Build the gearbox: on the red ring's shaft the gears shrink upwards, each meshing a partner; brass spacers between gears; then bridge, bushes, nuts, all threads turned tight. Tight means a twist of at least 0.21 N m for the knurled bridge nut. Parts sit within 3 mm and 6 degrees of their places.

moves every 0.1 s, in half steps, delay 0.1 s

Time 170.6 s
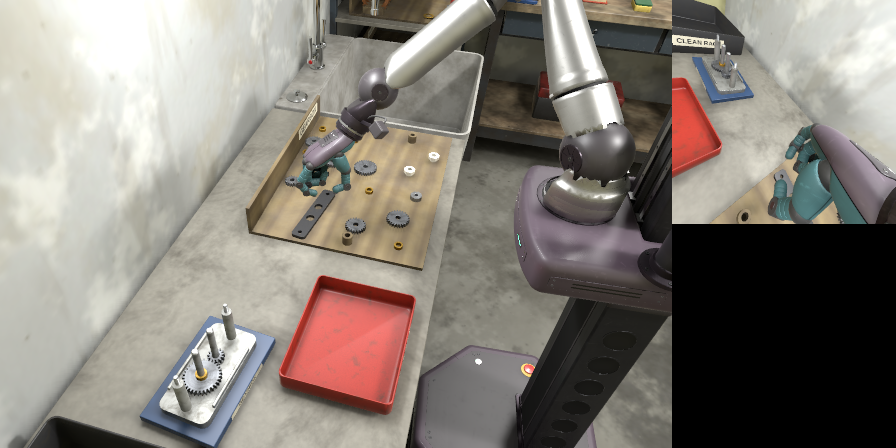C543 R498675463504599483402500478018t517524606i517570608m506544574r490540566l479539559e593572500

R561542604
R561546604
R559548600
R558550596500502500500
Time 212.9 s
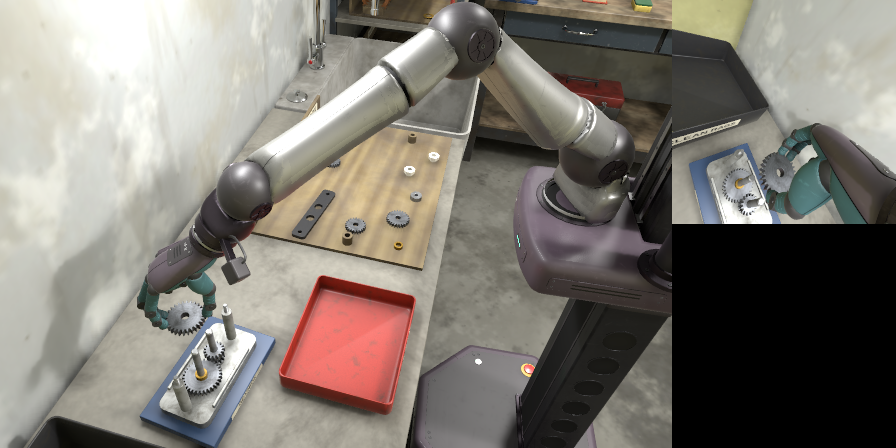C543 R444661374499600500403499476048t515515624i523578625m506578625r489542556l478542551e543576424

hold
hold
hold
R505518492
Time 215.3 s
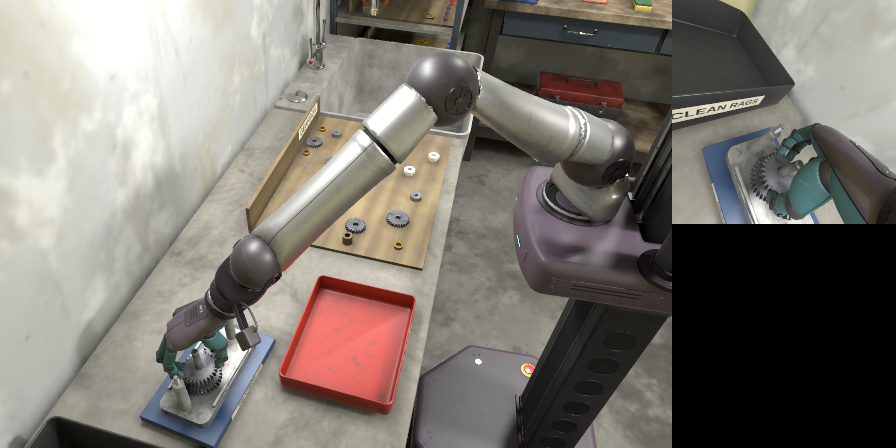C543 R445692370499600500403499476048t514515624i524578625m506578625r490543556l478542551e536589414

R502506502
hold
hold
hold
Rt501513498i499494499m500494498
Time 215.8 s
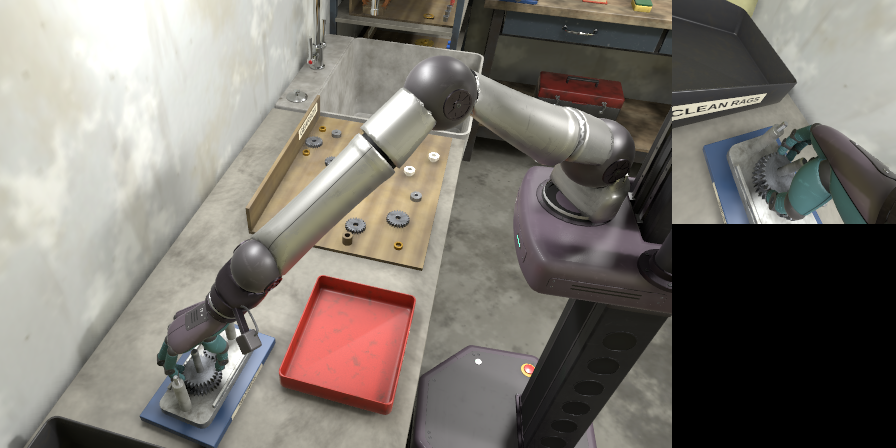C543 R445693370499600500403499476048t515515624i524578625m506578625r490543556l478542551e536590414

Rt500504500i500498500m500498500
R504496502t500499500i500501500m500501500
R504494502t500497500i500503500m500503500
R504486502t500496500i500505500m500505500
R502474502
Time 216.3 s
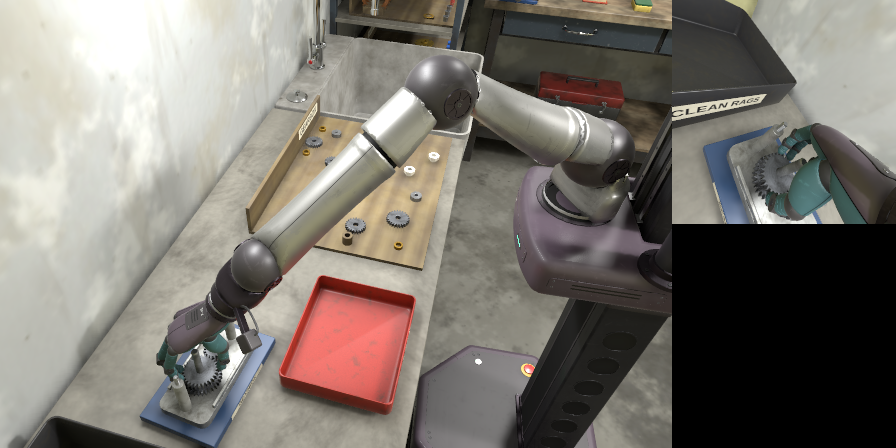C543 R445692370499600500403499476055t515512624i524581625m506581625r490543556l478542551e536589414

R502454502i500502500r500500503l500500502
R502436502r500498506l500499503
R504414502r500499503l501497504
R502404502r500498505l501498505
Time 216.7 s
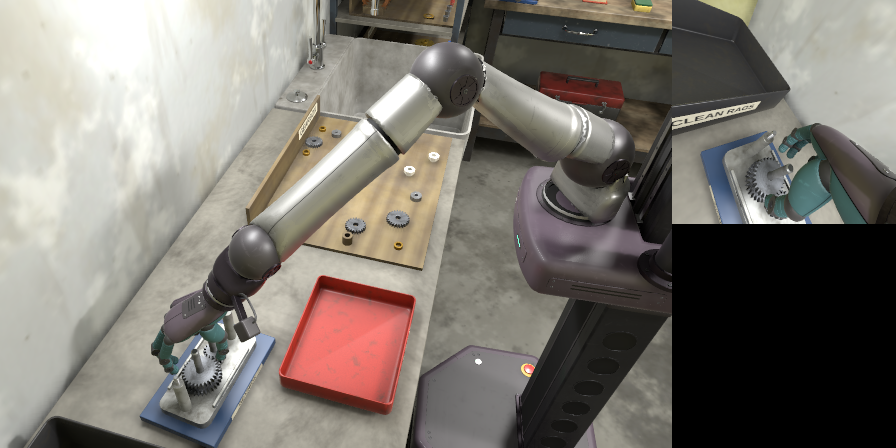C543 R445682370499600500403499477059t515510624i524583625m506584626r490542561l478540554e539584417

R502426502t500501500r500499505l500500503
Rr500498503l500501503
Rr500500502l501500502
Rl501500501
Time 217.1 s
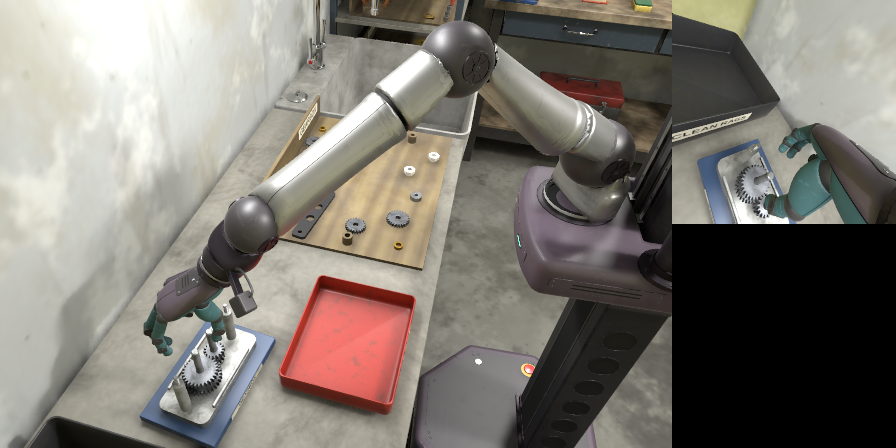C543 R445673370499600500403499476059t515510624i524583625m506584626r490540565l479540559e541580419

Rl501499501
hold
Rt500498501i498503501m500495498
Rt500491501i496511501m499481489
Rt500483500i494517500m499464468
Rt501482498i494517498m500468461
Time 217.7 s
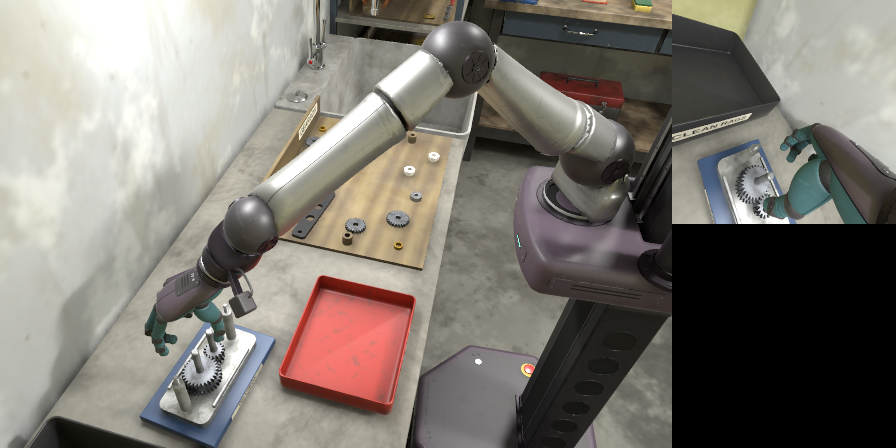C543 R445673370499600500403499476063t514500626i520596627m505560611r490540566l479539559e541580419

Rt501487497i495510497m501484465
Rm501496481
Rm501499492
Rt500499500m500500497
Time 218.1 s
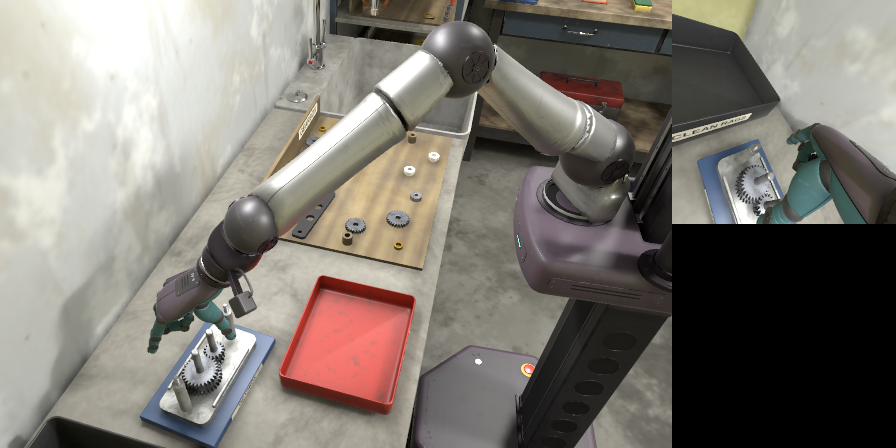C543 R445673370499600500403499476072t515488623i515606624m506543575r490540566l479539559e541580419

hold
hold
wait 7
R509484507t500507502i500488502
R517472515t500512502i500483499
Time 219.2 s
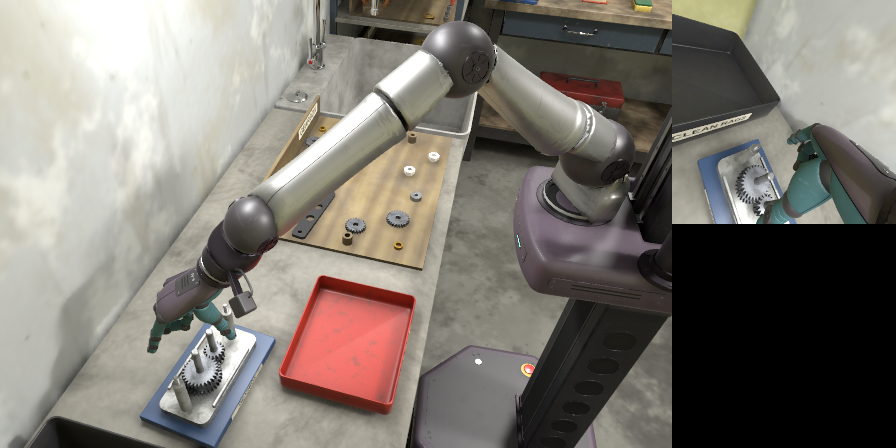C543 R445673370499600500403499476072t515488623i515605624m506544574r490540566l479539559e541580419

R534466530498498498500t500511501i500485496e518464537
R549470547498496498500t500510499i500487486
R566478566496492498500t500509494i501488485
R579484577496490498500t499511488i501490489
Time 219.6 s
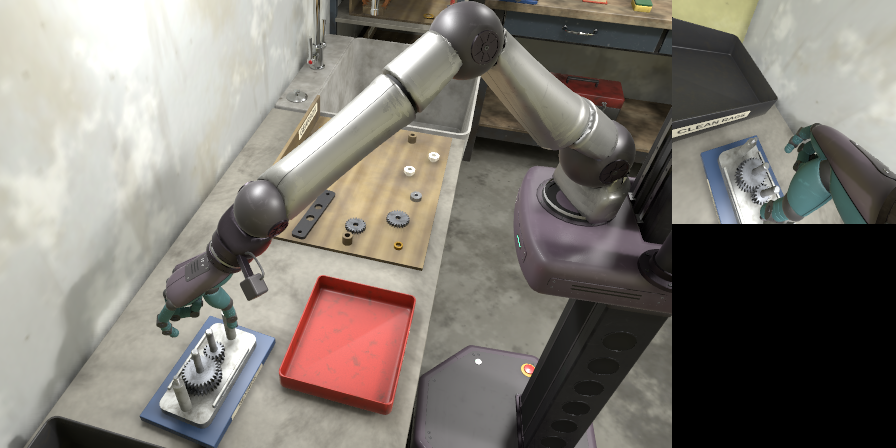C543 R451668376499600499403499475045t515503624i515581615m506544574r490540566l479539559e546571427

R590492584496490496500t500511484i501491496
R594498588496490496500t501511487i500497499
R596506590494488496500t501511493i500496499
R598510590494488496500t500501500i501497499
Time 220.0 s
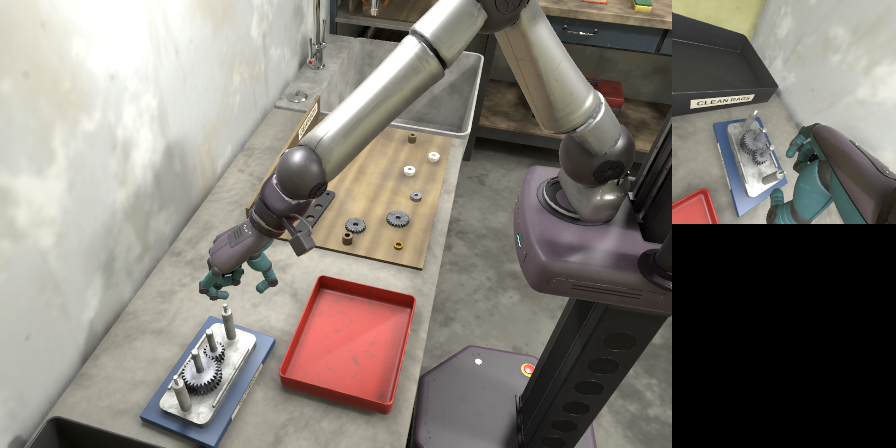C543 R467667391501600496405500469026t516518607i517572608m506544574r490540566l479539559e556561441

R596514592494488496500t500501500i500498500
R596516590496488496500t501502499
R594520590496488496500t501504499
R594522588496490496500t500501499i500498499
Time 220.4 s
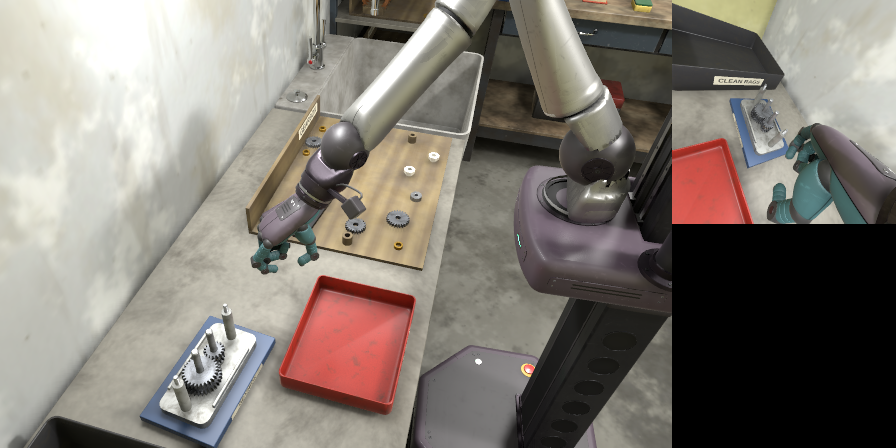C543 R484669408503600493408500462021t517522607i517570608m506544574r490540566l479539559e565558459

R594524588494490496500t500504499i501495498m500500497r500500498l500501498
R594526588494490496500t500501500i500501500m500499500r500500501l500501500
R594530590494488496500i500502501m500500501r500500501l500500501
R592532590496488498500
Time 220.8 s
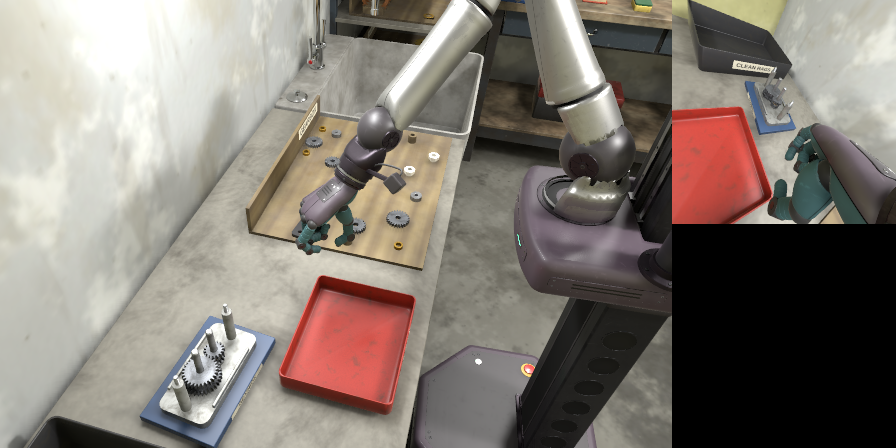C543 R501674423505599490410500456017t517524606i517569607m506543573r490540566l479540559e577562480

R592536588496490498500
R590540586496490496500
R590546584494490496500e601584612
R585552581494490496500e605592601
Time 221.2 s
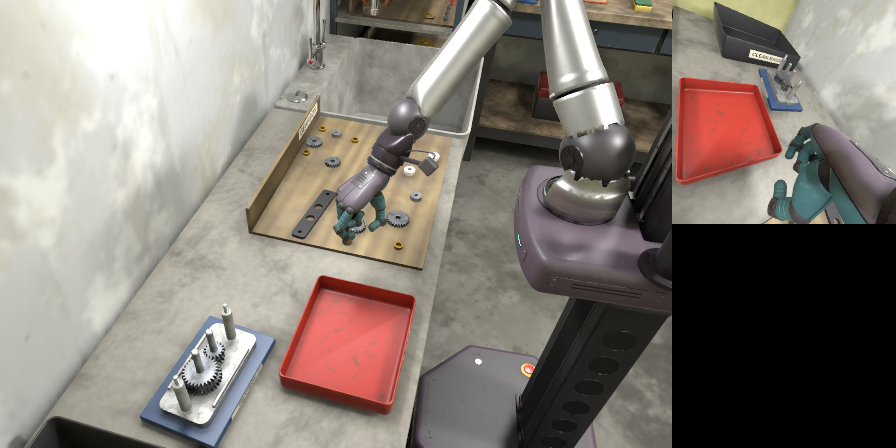C543 R517681439507599488414500450018t517524606i517570608m506544574r490540566l479539560e593573501

R581556573496490498500e602592584
R570558564498492498500e588586562
R557558550e565572542
R543558537500498498500e542556529
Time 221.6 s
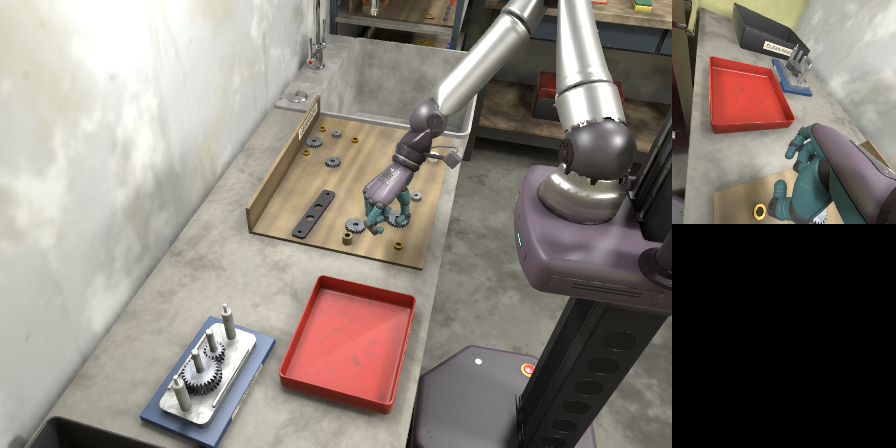C543 R531691452509599486417499445018t517524606i517570608m506544574r490540566l479539560e610589514

R528552524e515538517
R515542513e499526512
R506526506e492514507
Re494506502
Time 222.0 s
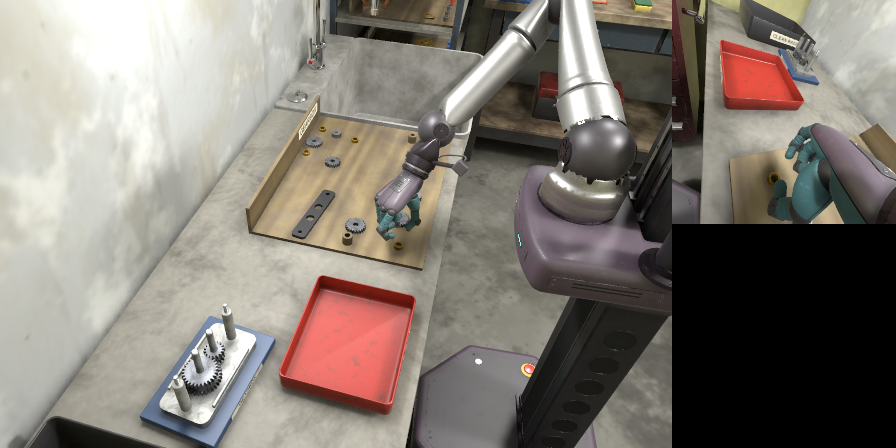C543 R536700457510598486417500444018t517524606i517570608m506544574r490540566l479539560e612595517

R502502500500500500500
hold
hold
hold
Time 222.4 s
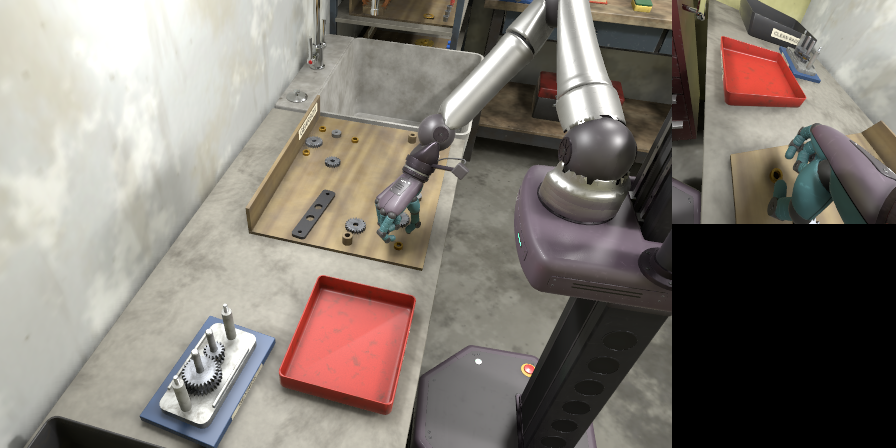C543 R536701457510598486417500444018t517524606i517570608m506544574r490540566l479539560e612596517

R500500498
R500502498
R502508498
R502518498
R502530498
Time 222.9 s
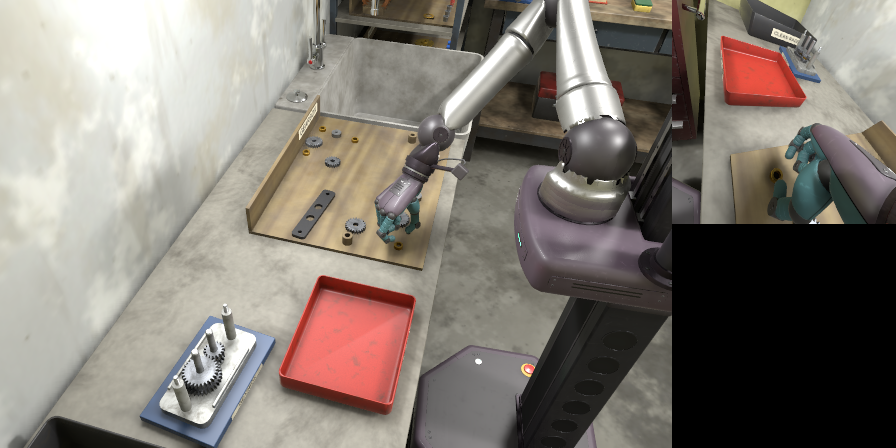C543 R536702457510598486417500444018t517524606i517570608m506544574r490540566l479539560e611596517

R500534500
R502528498
R502520498
R502514500
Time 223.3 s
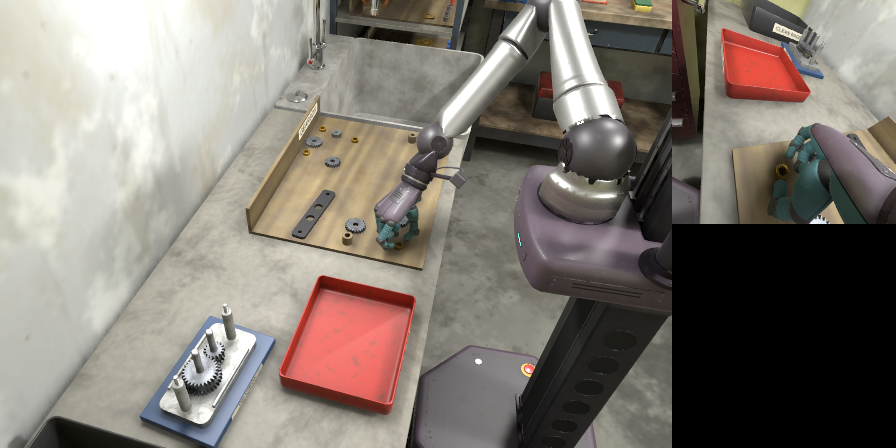C543 R536708457510598485417500444018t517524606i517570608m506544574r490540566l479539560e607599518

R500510500
hold
hold
hold
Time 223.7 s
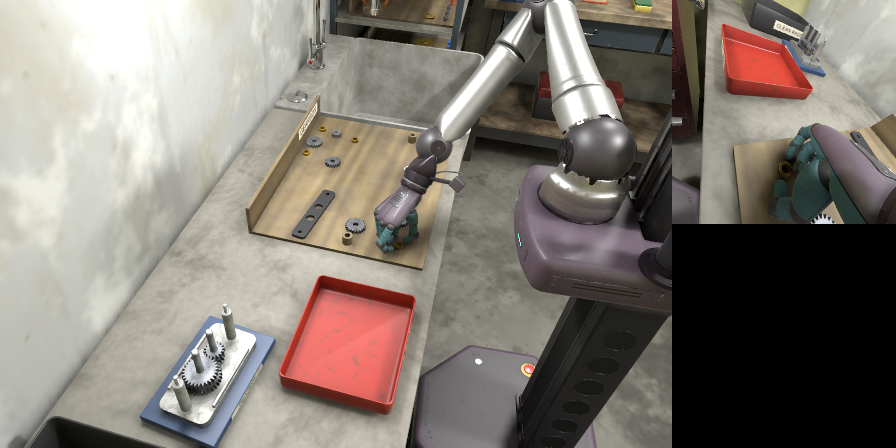C543 R536709457510598486417500444018t517524606i517570608m506544574r490540566l479539560e607600518

hold
hold
hold
R500500496
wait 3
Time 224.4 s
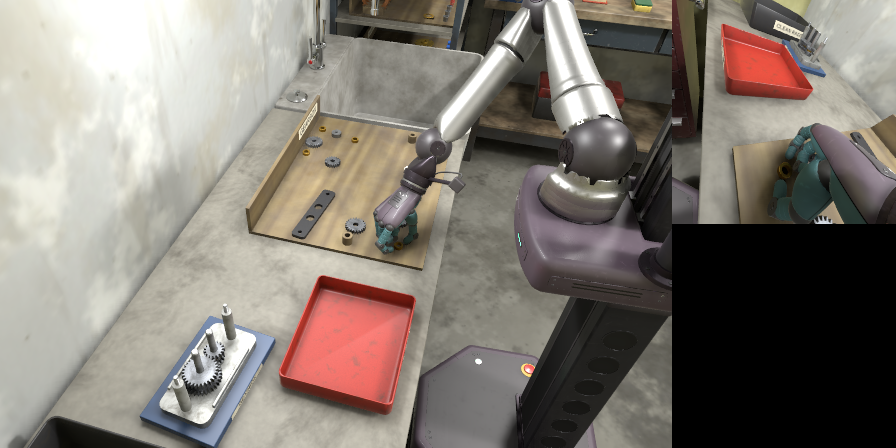C543 R536709456510598486417500444018t517524606i517570608m506544574r490540566l479539560e606600518

Rt500505500i500495500
hold
R502500500i500495500
Ri501495500
Rt501502500i501495500
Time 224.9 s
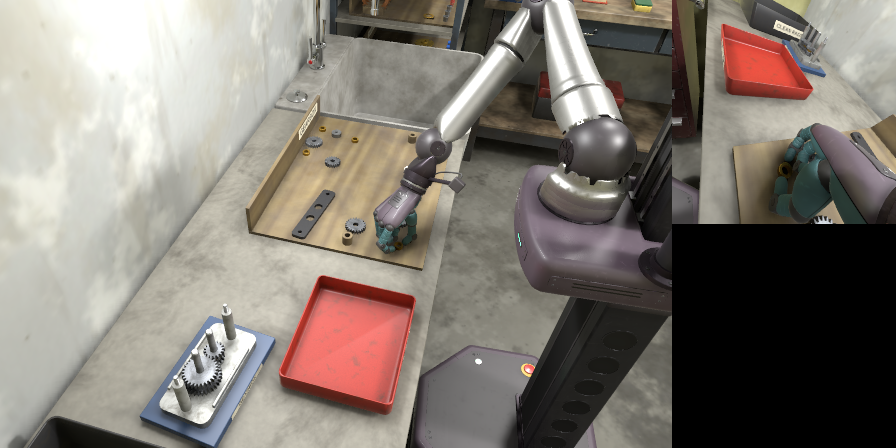C543 R536709456510598486417500444011t517528606i518565608m506544574r490540566l479539560e606600518

Rt501502500i501495500
Rt500503500i500497500
Rt500501499i500498499r500500499l500500499
R502502498t500503498i500496497m500500497r500500497l500500497
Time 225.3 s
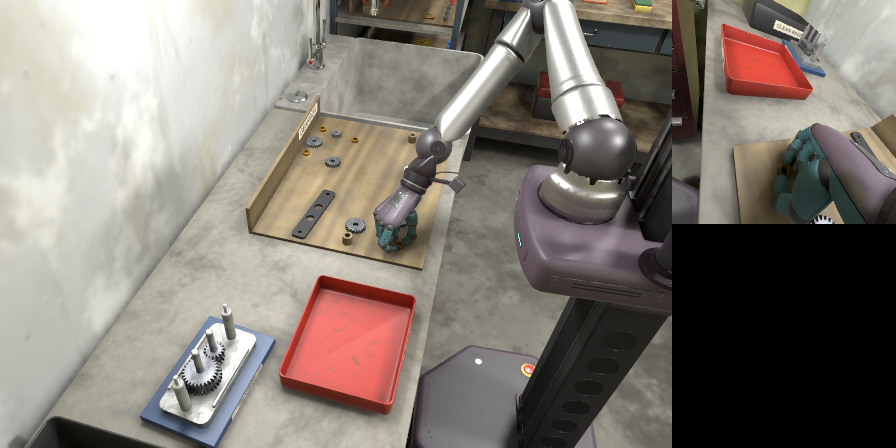C543 R536709457510598486417500444008t517529607i518561608m506544574r490540566l479539560e606600518

Rl501500497
R502500498t500504499i501495498m500500497r500500497l501501497
R502494498m500500497r500500497l501501497
R502486498m500500497r500500497
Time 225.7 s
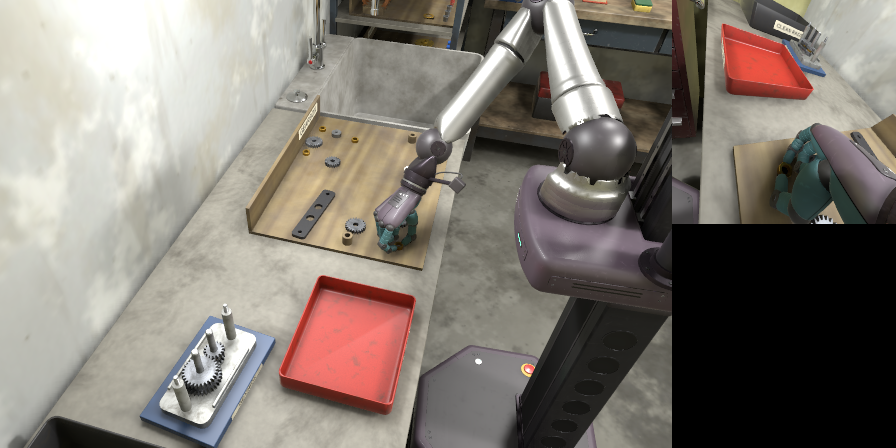C543 R536709456510598486417500444007t518531606i518561608m506544570r490540562l479540556e606600518

R500476500m500500497r500500497l500500498
R500466500
R502460500t500503498i501494497m500500497r500501497l500500498
R502456498
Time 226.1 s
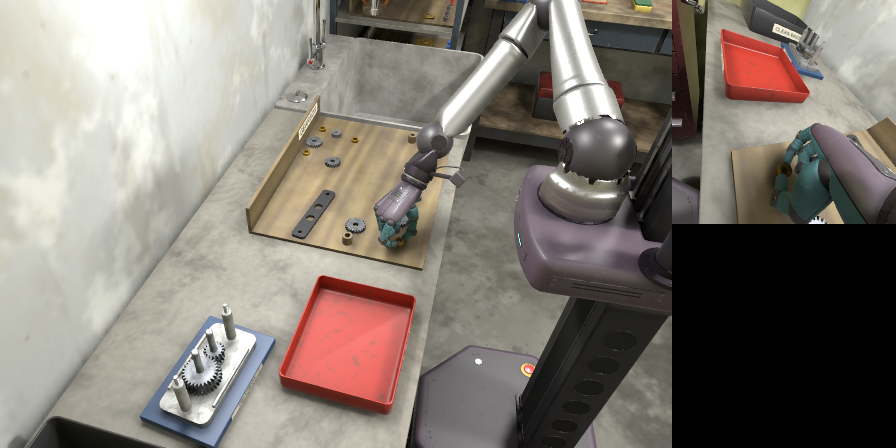C543 R536704457510598486417500444007t518531607i518561608m506544567r490540559l479540553e609597517

R502468498m500500497r500501498l500501498
hold
Rm500501498r500501499l500501499
hold
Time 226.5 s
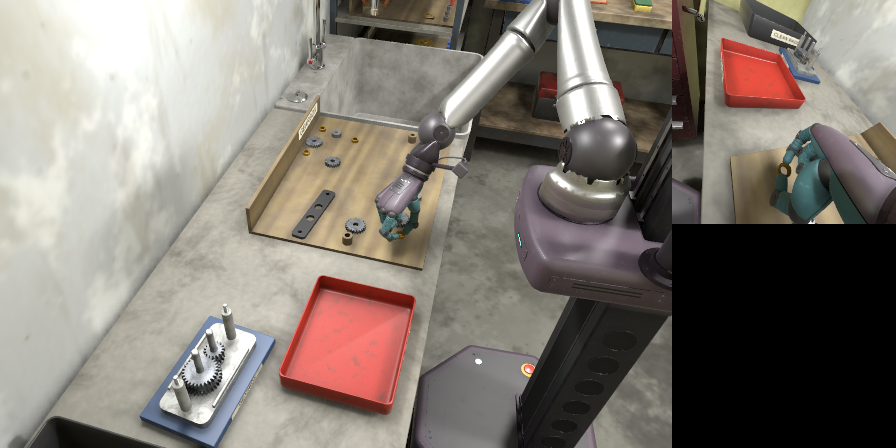C543 R536700456510598486417500444007t518531607i518561608m506545563r490542557l478541551e611594516

hold
R493482492t499503498r499501499
R485462483
R468448468500502500500
R453444455500504500500
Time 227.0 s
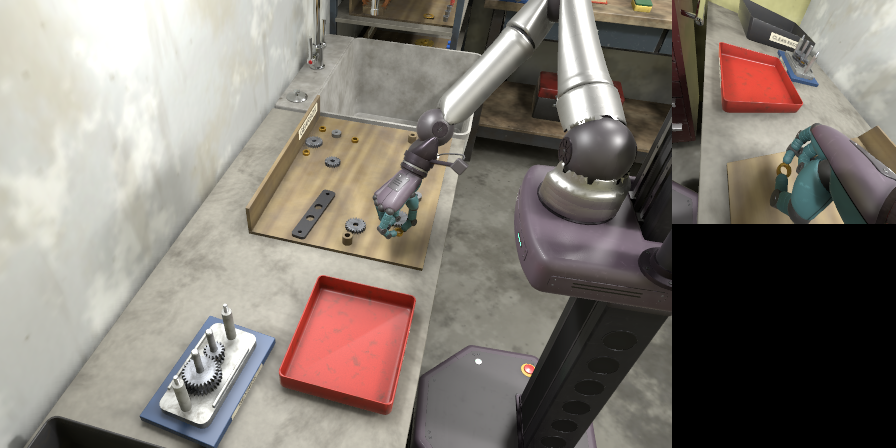C543 R533695454510598486417500445007t518531607i518561608m506545563r490543556l478541551e609590514

R438442440500506500500
R427442431500508500500
R419444423500510500500
R415448421500510500500
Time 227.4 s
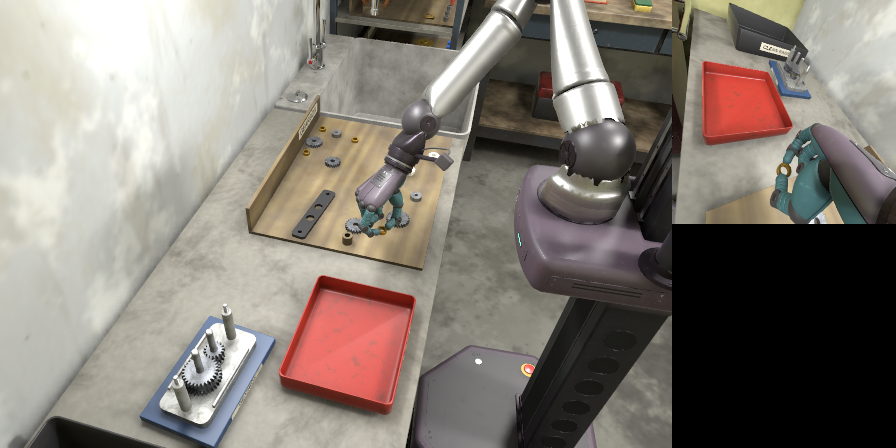C543 R521685443509598485414501448007t518531607i518561608m506545563r490543556l478541551e594578505

R415452419500510500500
R415454419498510502500
R414456417500512502500
R414460417500512502500
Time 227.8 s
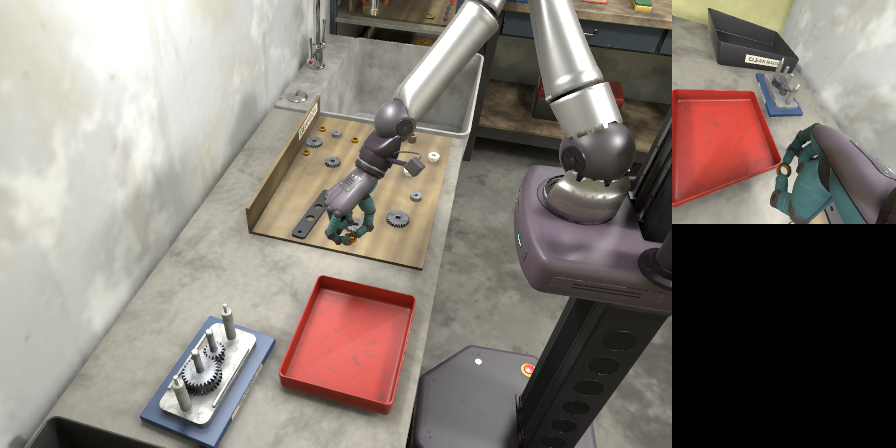C543 R505677428509598484411501454007t518531607i518561608m506545563r490543556l478541551e578568489

R412462418500510502500
R412464418500510502500
R413466420500510502500
R412468418500512502500
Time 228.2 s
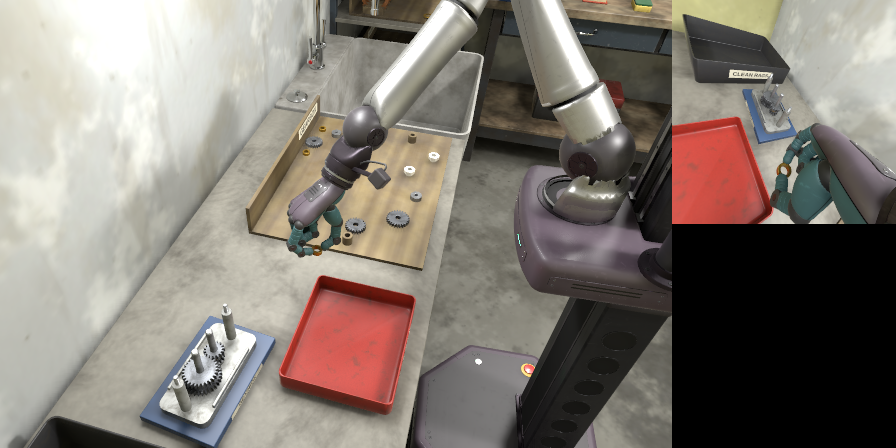C543 R488670413507598484408500460007t518531607i518561608m506545563r490543556l478541551e566564472

R412472418500512500500
R410474416500512500500
R410478416500510502500
R410482416500510502500e443530424
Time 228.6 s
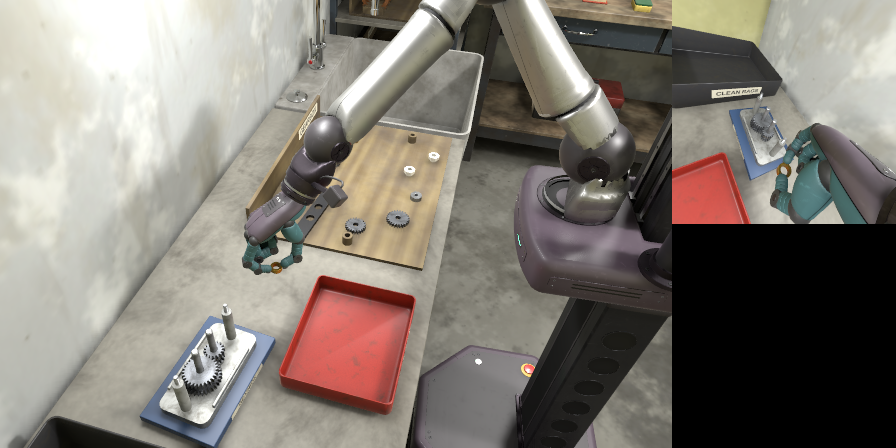C543 R471666397507598484406501467007t518531607i518561608m506545563r490543556l478541551e555565456

R410486418500510502500
R411492420500512502500
R417502423500510502500
R425512429500510502500
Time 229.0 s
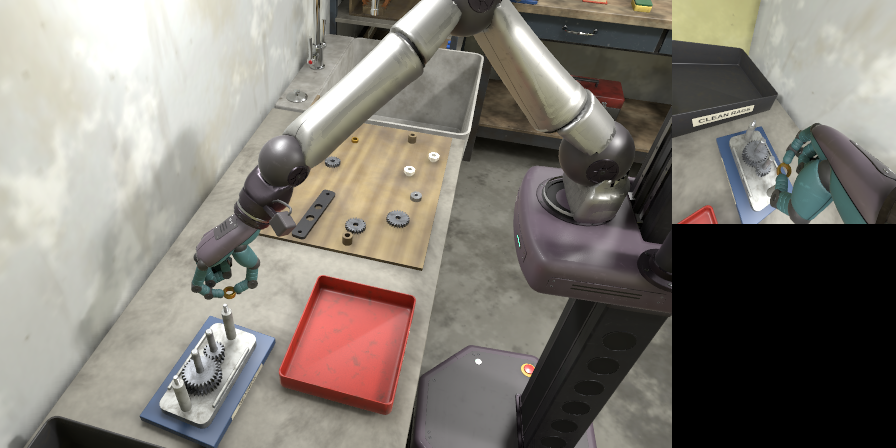C543 R455664382505598483404500473007t518531607i518561608m506545563r490543556l478541551e545573443

R440524444
R453532457500504502500
R470536474
R485534487
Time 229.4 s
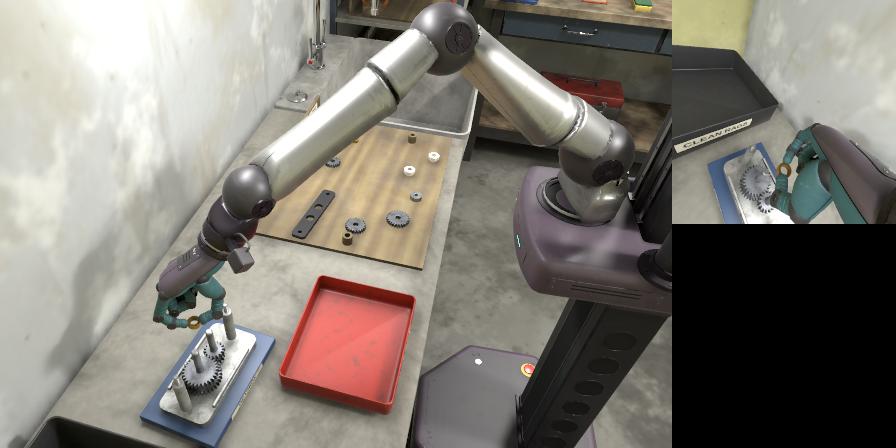C543 R445670373505599483403500476007t518531607i518561608m506545563r490543556l478541551e537582434

R496522496
hold
hold
hold
